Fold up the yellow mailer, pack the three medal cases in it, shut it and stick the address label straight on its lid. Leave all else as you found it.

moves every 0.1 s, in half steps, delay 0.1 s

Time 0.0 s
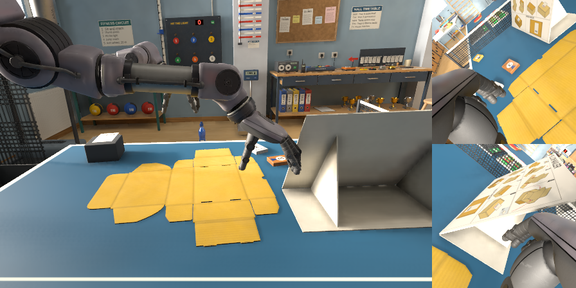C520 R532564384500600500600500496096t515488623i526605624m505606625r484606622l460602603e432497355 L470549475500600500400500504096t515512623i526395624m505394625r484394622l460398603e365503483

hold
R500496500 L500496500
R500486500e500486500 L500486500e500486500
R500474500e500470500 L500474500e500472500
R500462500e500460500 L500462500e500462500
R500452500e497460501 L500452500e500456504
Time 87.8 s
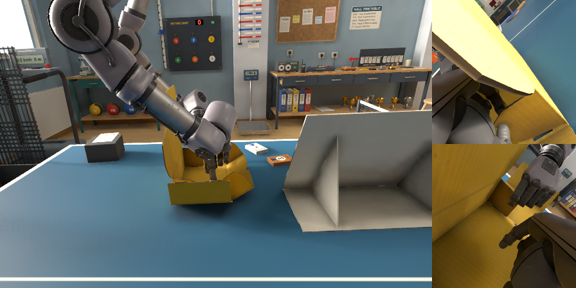C520 R498583415499600502491498600061t514492623i525592628m505543574r489540566l473538559e449487365 L488588456512597480492521598000t514464608i521451609m505455563r488457556l472460551e429491483

R536408456522498511500
R524444472514498508500i500503499
R511478490
hold
hold
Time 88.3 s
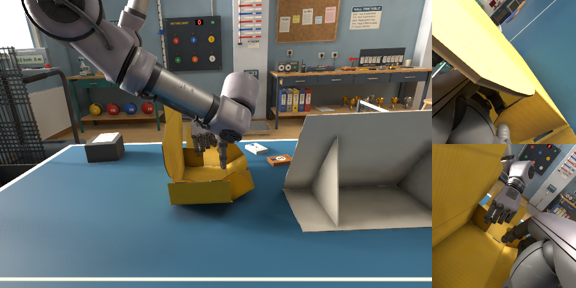C520 R505565408492599515490484598070t515488623i526603625m505543574r489540566l473538559e451484350 L488588456512597480492521598000t514464608i521451609m505455563r488457556l472460551e429491483

hold
hold
R500502500
R502504501
hold
hold
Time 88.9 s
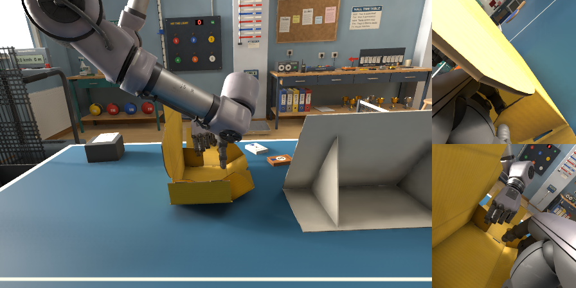C520 R505565408492599515490484598071t515488623i526604625m505543574r489540566l473538559e452484350 L488588456512597480492521598000t514464608i521451609m505455563r488457556l472460551e429491483

hold
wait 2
Rm500501511 Lt503490495
Ri500502499m500515534
Rm500537546
Rm500557535
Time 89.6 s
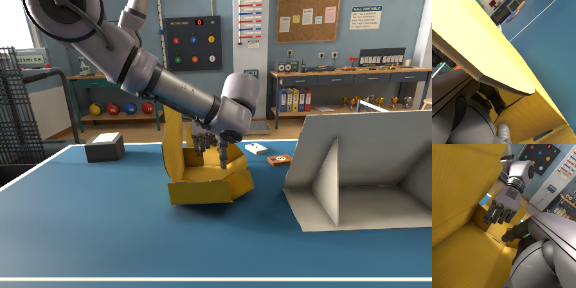C520 R505565408492599515490484598072t515488623i526604625m505545591r489540566l473538559e452484350 L488588456512597480492521598000t515464608i521451609m505455563r488457556l472460551e429491483

Rm500546515
Rm500527502
hold
hold
hold
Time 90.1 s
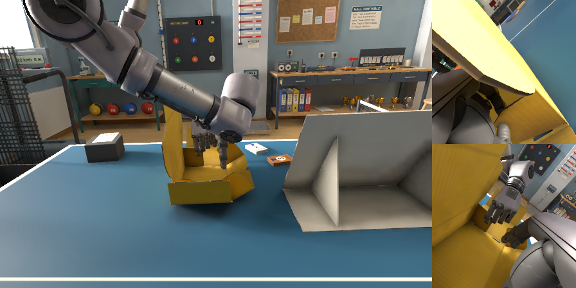C520 R505565408492599515490484598096t515488623i526602626m505606626r489540566l473538559e452484350 L488588456512597480492521598000t515464608i521451609m505455563r488457556l472460551e429491483

hold
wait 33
R511508490503506502500t500507502i500501500m500498500
R523518481505512503500t500510502i500497500m500495500
R529524476504512505500t500512501i499493500m500492500 L498502499t504489495
R528522477504512505500t500512500i499491500m500490500
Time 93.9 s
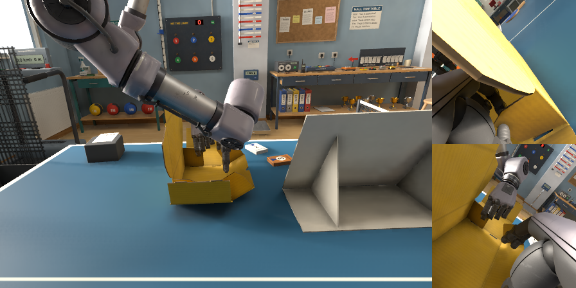C520 R508568406491598518496482598090t515496625i525600626m505603626r489540566l473538559e454485349 L488588456512597480492521598000t515464608i521451609m505455563r488457556l472460551e429491483

R524522480505512503500t500509500i499491500m500489500
R521524480505512503500t500509500i499490500m500489500
R515526483505510503500t500510500i499490500m500489500
R510524487503508502500t500511500i499490500m500490500
R507524488503508502500t500510500i499490500m500490500
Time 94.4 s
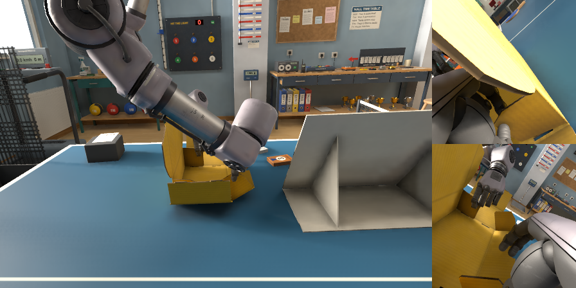C520 R513574401489597524507477597057t515512625i524583626m505585626r489540566l473538559e460487346 L488588456512597480493521598000t515463608i521451609m505455563r488457556l472460551e429491483

R507524488503508502500t500509500i499490500m500489500
R503524490t500502500i499494500m500495500
R496522495500502500500t500503500i500495500m500495500
R491518499t500502499i500496499m500498499
R488518500t500512497i499493498m500493498r500500498l500500499
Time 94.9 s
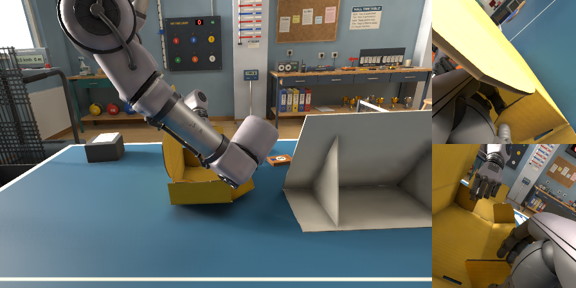C520 R514580399489596526511475596036t515521625i523571626m505573626r489540566l473538559e463489348 L488588456512597480493521598000t515463608i521451609m505455563r488457556l472460551e429491483

R488518500t499500500i500499500m500499500r500499500l500500501
R487516502501500503500t500505499i500498500m500497500r500500499l500500499
R476510502504500505500t500496501i500503501m500501501r500500501l500500501
R466504503506498509500 Li499509494
R458500500509496512500t500496501
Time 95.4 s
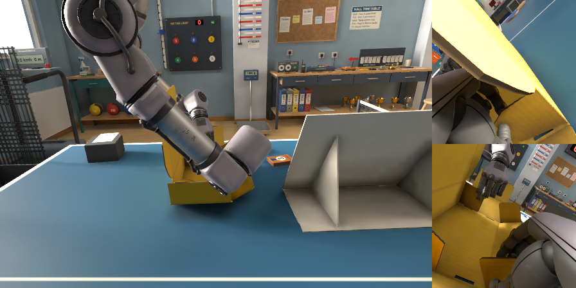C520 R509584399487595528512474596029t515526624i522569625m505570625r489540566l473538559e463490350 L488588456512597480493521598000t515463608i521451609m505455563r488457556l472460551e429491483

R458500500511496513500i500501500
R453502500512496514500
R451506500511496516500
R452510501508496517500
R454514502507496516500r500499502
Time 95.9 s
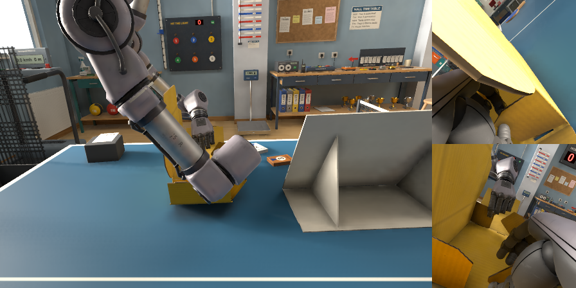C520 R499582400475590537512465593033t515523624i523570626m505571625r489540565l473538560e462489350 L488588456512597480493521598000t515464608i521451609m505455563r488457556l472460551e429491483

R457518502505498515500
R462520500503500514500
R467522501499500513500r500499502
R470522503499500513500
R482516503
